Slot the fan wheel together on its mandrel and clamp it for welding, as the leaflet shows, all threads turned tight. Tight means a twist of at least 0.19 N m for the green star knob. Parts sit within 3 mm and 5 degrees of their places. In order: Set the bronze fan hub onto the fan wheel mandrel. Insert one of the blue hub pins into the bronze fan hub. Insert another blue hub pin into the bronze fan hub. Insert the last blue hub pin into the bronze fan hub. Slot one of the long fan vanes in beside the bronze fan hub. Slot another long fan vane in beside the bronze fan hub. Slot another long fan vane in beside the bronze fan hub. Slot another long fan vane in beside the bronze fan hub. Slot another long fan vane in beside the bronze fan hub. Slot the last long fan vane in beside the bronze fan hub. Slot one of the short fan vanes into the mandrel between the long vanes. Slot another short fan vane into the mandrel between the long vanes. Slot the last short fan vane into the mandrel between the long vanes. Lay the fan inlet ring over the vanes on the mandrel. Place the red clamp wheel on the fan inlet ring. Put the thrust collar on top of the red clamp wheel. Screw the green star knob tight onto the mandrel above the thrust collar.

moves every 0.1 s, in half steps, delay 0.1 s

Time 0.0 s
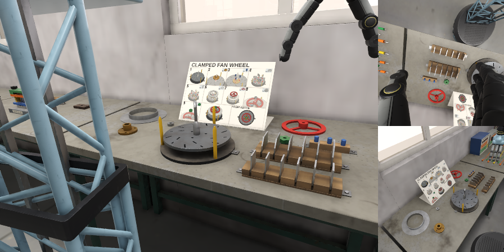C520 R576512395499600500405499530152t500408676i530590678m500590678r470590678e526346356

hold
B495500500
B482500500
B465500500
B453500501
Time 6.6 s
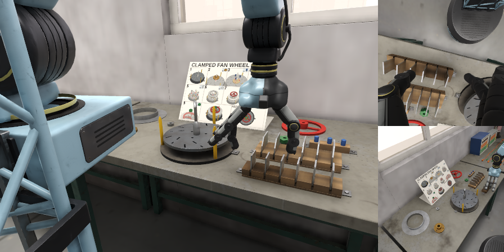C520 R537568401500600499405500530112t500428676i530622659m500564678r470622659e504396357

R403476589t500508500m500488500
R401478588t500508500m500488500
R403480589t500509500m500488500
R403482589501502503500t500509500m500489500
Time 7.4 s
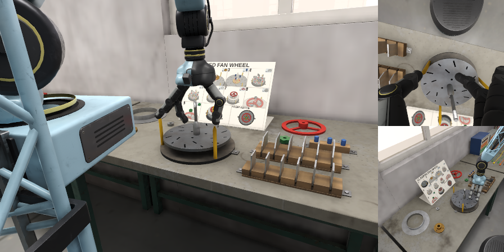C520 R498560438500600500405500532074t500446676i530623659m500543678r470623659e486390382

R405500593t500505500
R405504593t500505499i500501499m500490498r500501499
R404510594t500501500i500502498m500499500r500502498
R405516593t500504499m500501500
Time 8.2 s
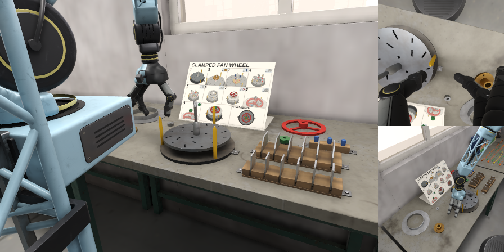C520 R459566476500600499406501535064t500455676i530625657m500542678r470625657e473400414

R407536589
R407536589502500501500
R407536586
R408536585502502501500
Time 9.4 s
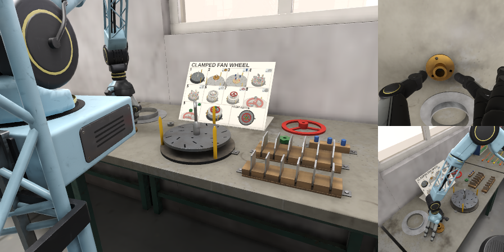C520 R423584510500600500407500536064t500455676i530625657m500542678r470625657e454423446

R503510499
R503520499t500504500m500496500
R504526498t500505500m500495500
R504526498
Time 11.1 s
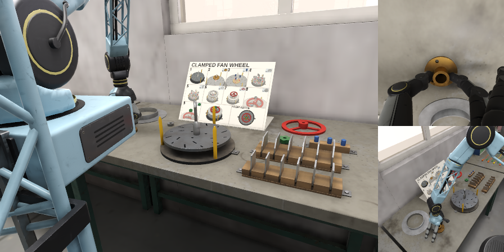C520 R423591509500600500407500536033t500471676i530624657m500527678r470624657e453427449

R501498498t500520493i500493506m500469487r500493506
R503488499t500522492i500492506m500468487r500492506
R508474495i500492506r500492506
R525458485501504498500i500492506m500469487r500492506
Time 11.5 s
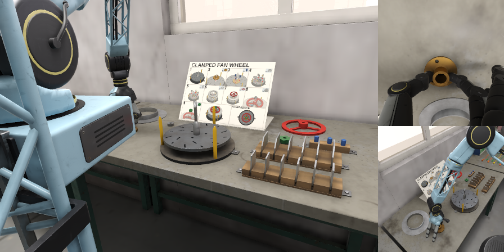C520 R424589509500600500407500536030t500472675i530614665m500526678r470614665e454425448

R549448469500510500500t500521493i500492505r500492505
R574434453500514500500i500492505r500492505
R591426445500516500500i500492505r500492505
R597422439500516500500i500492505r500492505
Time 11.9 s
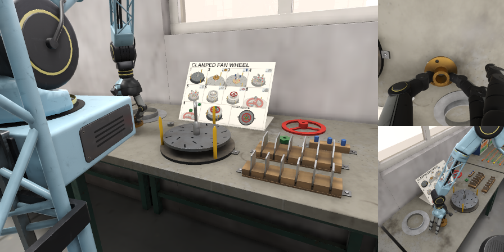C520 R437577501500600501410500544030t500472676i530605671m500526678r470605671e460414436

R597424439499516502500
R600428438499518502500
R600432438499518502500
R600432438500518500500
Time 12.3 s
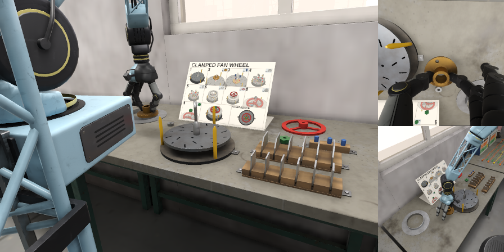C520 R457563488499600501416499554030t500472676i530600675m500526678r470600675e470401418

R599432440500518500500
R599428440500518500500
R598426437499516502500
R600432438499516502500
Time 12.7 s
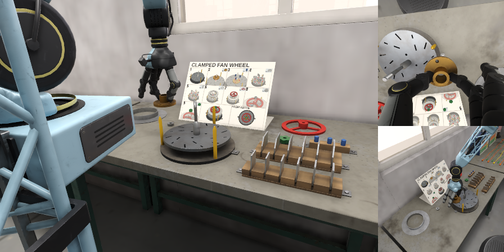C520 R477549476499600502423497564030t500472676i530599675m500526678r470599675e474392399

R601444437498518499500
R597470439498518499500e517486445
R586492446500516500500e525496462
R562512462500512500500e525506485
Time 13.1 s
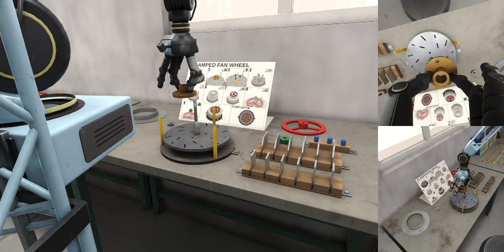C520 R496542463498600502432497573030t500472676i530599675m500526678r470599675e477388386

R535516481500508500500e516508500
R509510493e506506506
hold
hold
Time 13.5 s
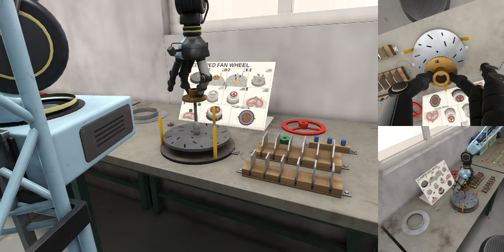C520 R501545461498600502434497575030t500472676i530599675m500526678r470599675e479389386

R500496500
R500498500
R501502498498498499500
R502512497498496499500
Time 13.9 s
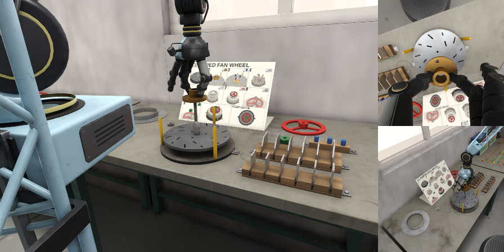C520 R501545461499600502434498575030t500472676i530599675m500526678r470599675e479389386

R501530498
R500546500
R498558499
R498560499
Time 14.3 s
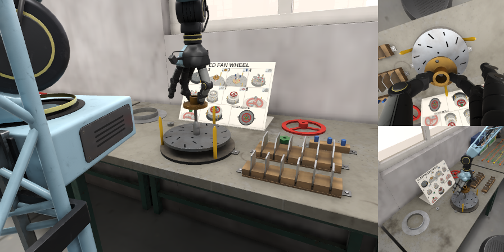C520 R501554461499600501433498574030t500472676i530599675m500526678r470599675e484393392

R498554499
R501544498
R498532499
R498522499
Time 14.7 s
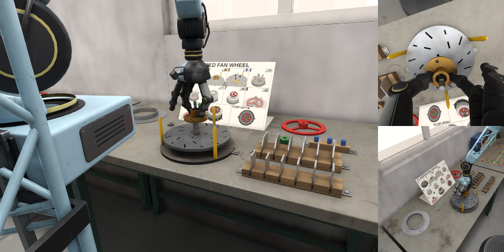C520 R501565460499600501433498574030t500472676i530599675m500526678r470599675e488398399

R498516499
R500516500
R502520501
R501524498
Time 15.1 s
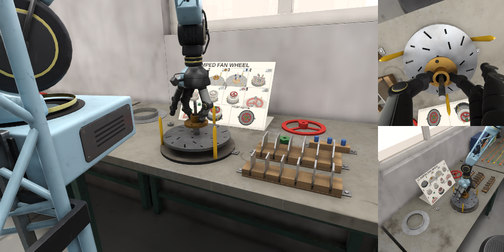C520 R501569461499600502433498574030t500472676i530599675m500526678r470599675e489400402

R499528497
R498528499
R500522500
R501516498
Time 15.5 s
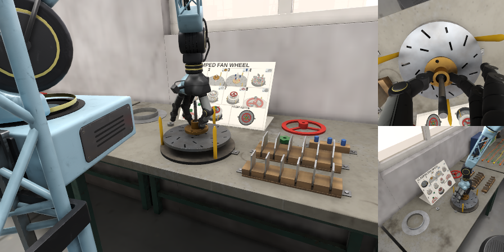C520 R501575461499600501433498574030t500472676i530599675m500526678r470599675e491404406

R501510498
R499506497
R499506497
R501504498
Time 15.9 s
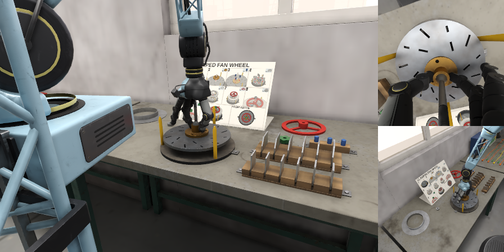C520 R501578460499600502433498574030t500473676i530599675m500526678r470599675e491405408

R500502500
Rt500519493m500467486
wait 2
R498500499t500510497m500483494
Rt500501500m500499500
Rt500499500m500501500
hold
R500502500t500499500m500500499
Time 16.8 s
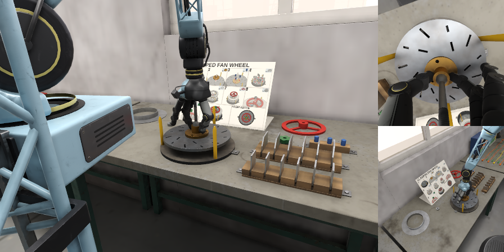C520 R501578460499600502433498574035t500471676i530599675m500529678r470599675e491405408

Rm500501500
Rt500495500i500502499m500504500r500502499
R500500500t500490500i500513492m500508500r500513492
Rt500488500i500519488m500508500r500519488
Rt500489500i500518487m500505500r500518487
Rt500492499i500512491r500512491
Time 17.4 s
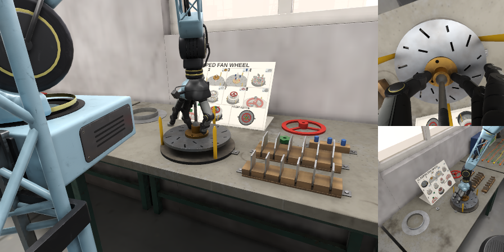C520 R501578460499600502433498574050t500462676i530613667m500536678r470613667e491405408

Rt500498500i500509493r500509493
R500492500t500502500i500506495r500506495
R500476500t500504500
R505462499i500502498r500502498
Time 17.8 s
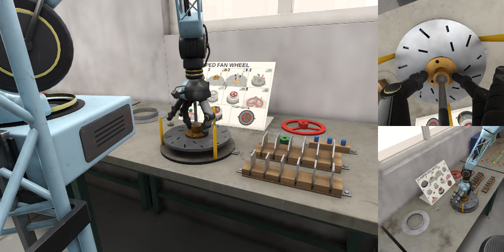C520 R501577460499600502433498574055t500459676i530623659m500537678r470623659e491404407

R516456500t500502500
R542458504
R575462503r500503497
R606468493500502500500
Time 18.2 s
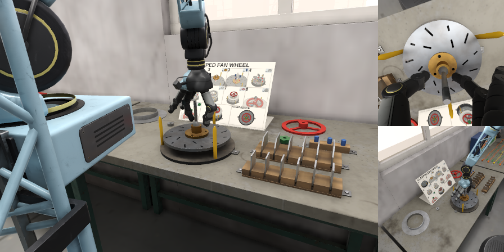C520 R507569461499600502433498574052t500461676i530623659m500537678r470623659e493401399

R625474481500506500500i500503497
R631482471500510500500
R631492464500514500500
R632504462500518500500
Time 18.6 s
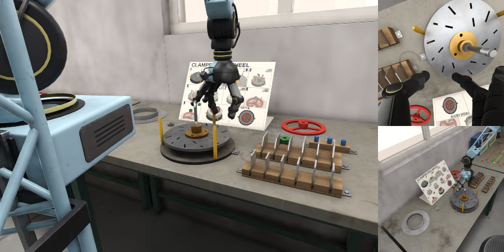C520 R532564457499600502437498577052t500461676i530622659m500537678r470622659e503404390

R631510464498522499500
R632514469499524497500
R632516474499526497500
R634518475499528497500
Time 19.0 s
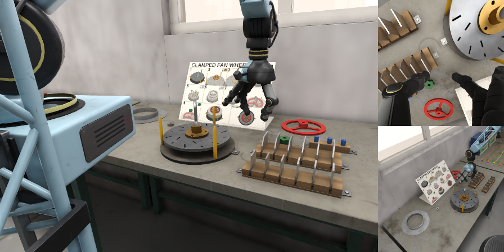C520 R559566450499600501449498586052t500461676i530622659m500537678r470622659e515412387

R634518478499530497500
R633518477499530497500e555558493
R631520476498532499500
R631522471498532499500
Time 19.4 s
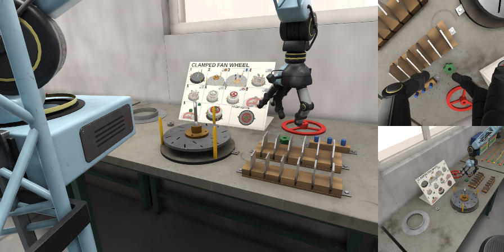C520 R586570445499600500469499595052t500461676i530622659m500537678r470622659e526424386

R631524471499532497500
R625526470499530497500
R612530472499526497500
R587532480501518498500
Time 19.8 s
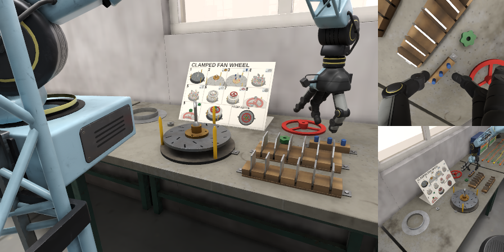C520 R612575439499600500491500600052t500461676i530622659m500537678r470622659e537439386

R553530490501510498500
R525520496499506497500
R507510500499502497500
hold
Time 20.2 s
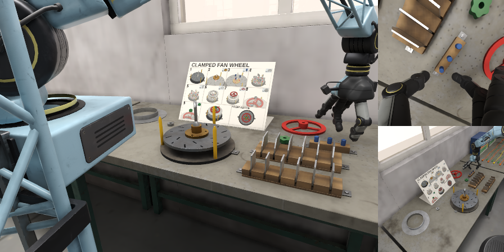C520 R623580436499600499498501600052t500461676i530622659m500537678r470622659e541447386

hold
hold
hold
hold
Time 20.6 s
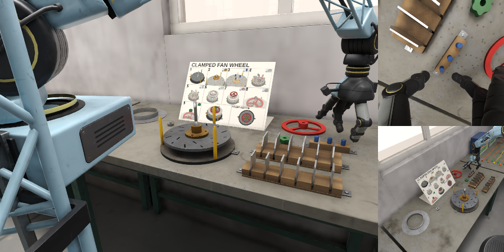C520 R622580437500600499498501600052t500461676i530622659m500537678r470622659e540447386

R499498502
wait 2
R499500502
hold
R499502502t500501500i500502498m500498500r500502498
R498510499t500505500m500495500
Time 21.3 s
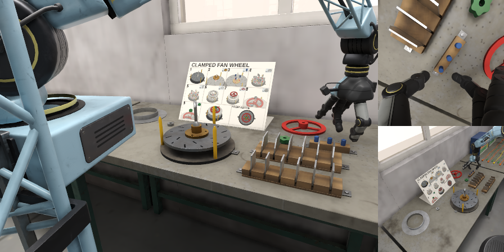C520 R622580437500600499498501600052t500461676i530622659m500537678r470622659e540447387

R497520498
R497528498i500503497m500495500r500503497
R496528500t500505500m500495500
R498524499t500505500m500495500
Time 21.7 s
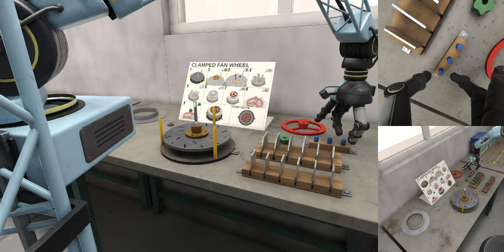C520 R622585437500600499498501600043t500465676i530621660m500531678r470621660e541449387

R500518500503500499500m500495500
Rt500504500m500495500
Rt500504500m500495500
Rt500504500m500495500
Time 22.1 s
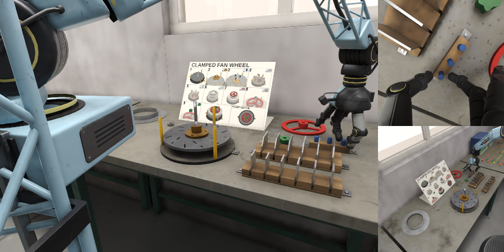C520 R622588437500600501498499600032t500470676i530621660m500526678r470621661e542450387

Rt500504500m500495500
Rt500504500m500495500
Rt500504500m500495500
Rt500504500m500495500
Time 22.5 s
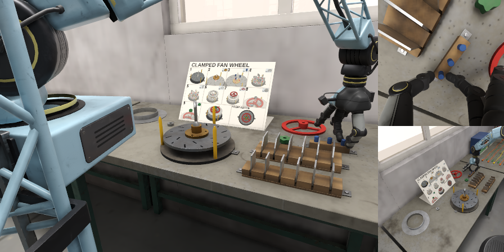C520 R622588437500600501498499600022t500474676i530621660m500520678r470621661e542450387

Rt500504500m500495500
Rt500504500m500495500
Rt500504500m500495500
Rt500504501m500494500
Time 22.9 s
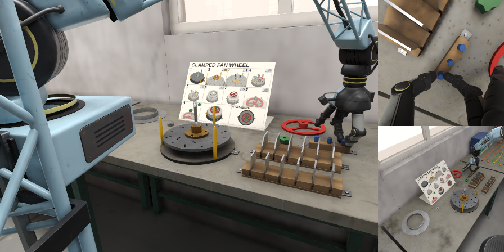C520 R622588437500600501498499600013t500479676i530621660m500515678r470621661e542450387

Rt500499500m500499499
Rt500503499i500503497m500492497r500503497
Rt500507496i500499501m500486493r500499501
Rt500511495i500495504m500482492r500495504
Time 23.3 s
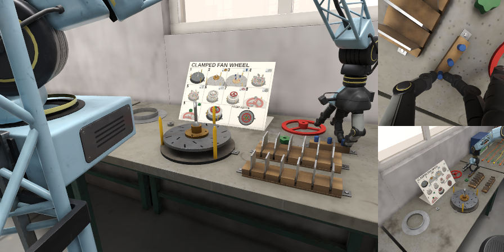C520 R622588437500600501498499600011t500479676i530620661m500513678r470620661e542450387

R498500499i500492506r500493506
R498494499t500510496i500492506r500492506
R498482499i500492506r500493505
R496468500i500492505r500495504
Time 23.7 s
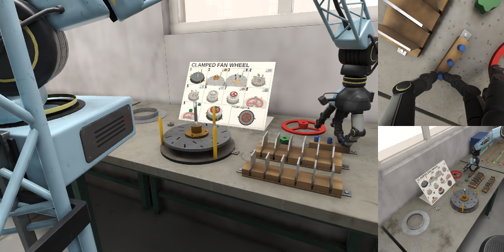C520 R622587437500600501498499600008t500481675i530613667m500513678r470612668e542449386

R491456499i500495504
R471448501500498500500
R440446504500494500500i500497502
R413448506500488500500i500498501r500499500
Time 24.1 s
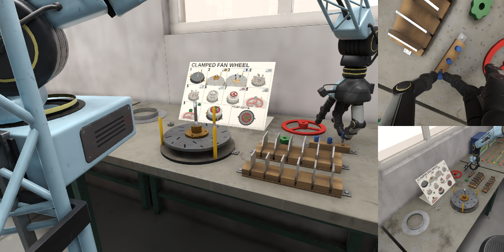C520 R618579437500600501497499600008t500481675i530607671m500513678r470608670e537439385

R396450506499484502500
R388454505499480502500r500498501
R385458506499478502500i500498501r500495503
R385460506499476502500r500494504
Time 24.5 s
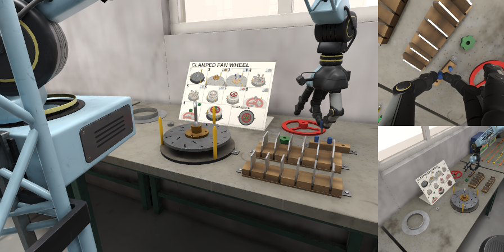C520 R597569438501600501485499599008t500481675i530605672m500513678r470607671e525421383

R385460506501474503500e448434478
R386460507501472503500i500498501r500497501
R388460505501472503500i500498501r500500499
R385460509501472503500
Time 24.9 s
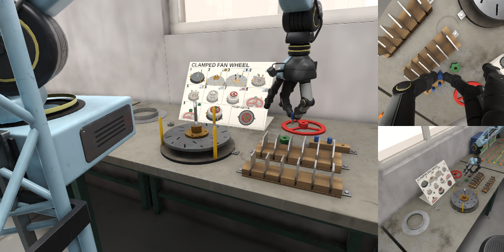C520 R573561439500600502467499594008t500481675i530602673m500513678r470600674e513408380

R385458509501474503500i500498501r500497501
R385458506501478503500i500498501r500495503
R386460504501480503500
R385466506501482503500i500498501r500496502
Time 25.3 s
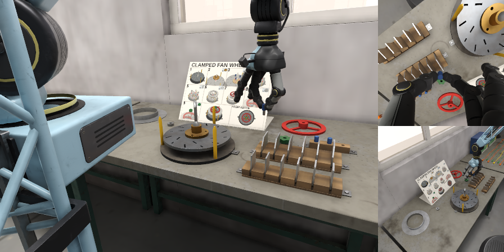C520 R550552440499600502451498587008t500481675i530600674m500513678r470598675e500397377

R385470506499484502500
R381478508499488502500r500500499
R379488512499490502500i500499500r500499500
R382504518501494503500
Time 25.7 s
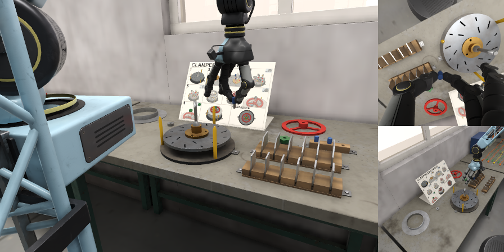C520 R526547442499600502442498581008t500481675i530599675m500513678r470595676e486389376

R388522524501496503500
R400546531i500497501
R417570537
R442586538
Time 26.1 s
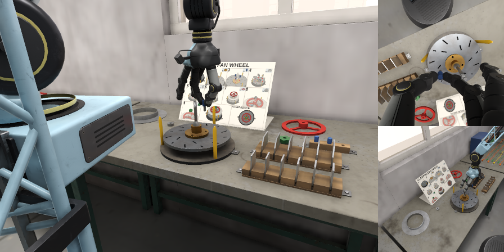C520 R504553447499600502440497580008t500481675i530597675m500513678r470594676e482390385

R464588532
R482574522
R494552510
R498528503
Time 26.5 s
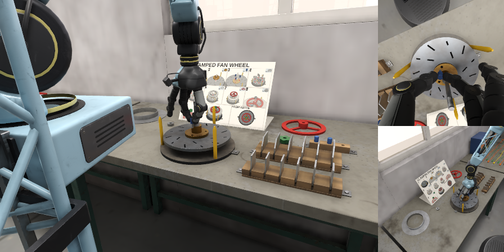C520 R497570453498600502440497580008t500481675i530595676m500513678r470594676e487398400

hold
hold
hold
R500500500
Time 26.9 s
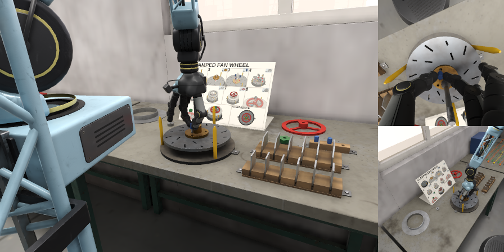C520 R497572453498600502440497580008t500481675i530595676m500513678r470594676e487399401

hold
R501500498
hold
R501500498
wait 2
R499502502
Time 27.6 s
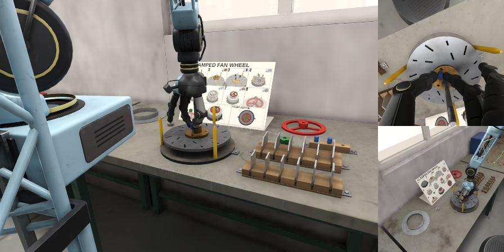C520 R497572453498600502440497580008t500481675i530595676m500513678r470594676e487399401

R498504503500498500500
R498504503
R499504502
R499504502
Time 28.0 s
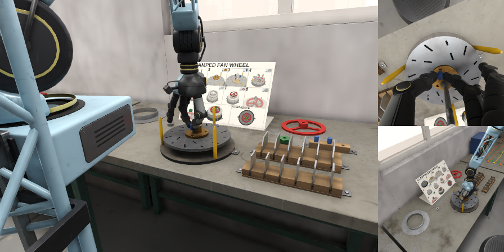C520 R497573453498600502439497579008t500481675i530595676m500513678r470594676e487399402

R499504502
R500506500
R499506497
R499510497
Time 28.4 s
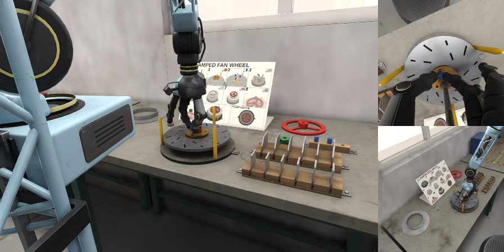C520 R497574453498600502439497579008t500481675i530595676m500513678r470594676e488400403

R500512500
R500516500
R500516500
R500514500
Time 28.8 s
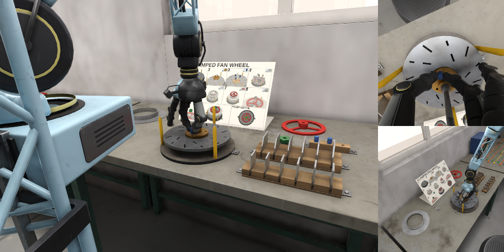C520 R497577453498600502439497579008t500481675i530595676m500513678r470594676e489402405

R500510500
hold
hold
hold
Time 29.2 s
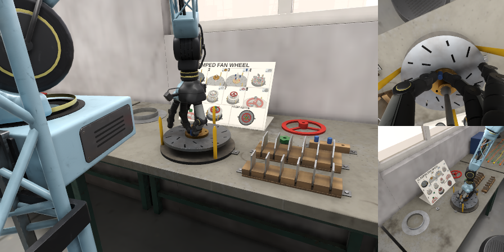C520 R497578453498600502439497579008t500481675i530595676m500513678r470594676e489403406

Rt500507498m500486495
Rt500502499m500495498
Rt500499500m500501500
hold
